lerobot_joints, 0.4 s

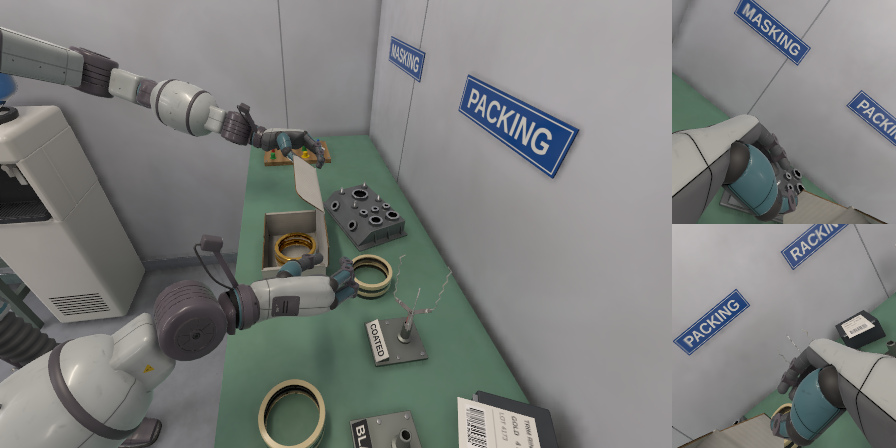R joints 38 19 -39 98 13 -33 96, 764 95 982, 32 88 -34, 94 -34 -1, 32, tips 21 32 153, 30 84 154, 6 84 155. L joints 9 68 -16 97 7 -2 136, 696 496 983, 60 -72 -34, -77 -64 0, 32, tips 22 -32 154, 30 -84 154, 6 -84 154. Torso joints 543. Base. Camera 776 -308 1400, 0 78 -62, 100 2 2
{"right_j1.pos": 37.8, "right_j2.pos": 18.5, "right_j3.pos": -39.3, "right_j4.pos": 98.3, "right_j5.pos": 12.5, "right_j6.pos": -33.1, "right_j7.pos": 96.1, "right_grip.pos": 27, "right_thumb_x.pos": 21.3, "right_thumb_y.pos": 32.1, "right_thumb_z.pos": 153.4, "right_index_x.pos": 30.1, "right_index_y.pos": 83.7, "right_index_z.pos": 154.4, "right_middle_x.pos": 5.5, "right_middle_y.pos": 84.4, "right_middle_z.pos": 154.7, "left_j1.pos": 9.5, "left_j2.pos": 68.1, "left_j3.pos": -15.7, "left_j4.pos": 97.4, "left_j5.pos": 6.8, "left_j6.pos": -2.1, "left_j7.pos": 136.4, "left_grip.pos": 27, "left_thumb_x.pos": 21.7, "left_thumb_y.pos": -32.0, "left_thumb_z.pos": 153.7, "left_index_x.pos": 30.0, "left_index_y.pos": -84.1, "left_index_z.pos": 154.2, "left_middle_x.pos": 6.0, "left_middle_y.pos": -84.1, "left_middle_z.pos": 154.2, "t1.pos": 542.8, "forward.pos": 0.0, "left.pos": 0.0, "turn_left.pos": 0.0}

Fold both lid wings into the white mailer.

{"right_j1.pos": 37.4, "right_j2.pos": 15.7, "right_j3.pos": -39.2, "right_j4.pos": 98.1, "right_j5.pos": 10.3, "right_j6.pos": -34.4, "right_j7.pos": 95.9, "right_grip.pos": 27, "right_thumb_x.pos": 21.5, "right_thumb_y.pos": 32.8, "right_thumb_z.pos": 153.4, "right_index_x.pos": 29.6, "right_index_y.pos": 82.9, "right_index_z.pos": 154.5, "right_middle_x.pos": 5.5, "right_middle_y.pos": 84.5, "right_middle_z.pos": 154.7, "left_j1.pos": 10.8, "left_j2.pos": 66.8, "left_j3.pos": -16.7, "left_j4.pos": 99.3, "left_j5.pos": 6.7, "left_j6.pos": -4.9, "left_j7.pos": 135.4, "left_grip.pos": 27, "left_thumb_x.pos": 21.8, "left_thumb_y.pos": -32.1, "left_thumb_z.pos": 153.7, "left_index_x.pos": 29.9, "left_index_y.pos": -84.0, "left_index_z.pos": 154.2, "left_middle_x.pos": 6.0, "left_middle_y.pos": -84.1, "left_middle_z.pos": 154.2, "t1.pos": 542.8, "forward.pos": 0.1, "left.pos": 0.0, "turn_left.pos": 0.0}
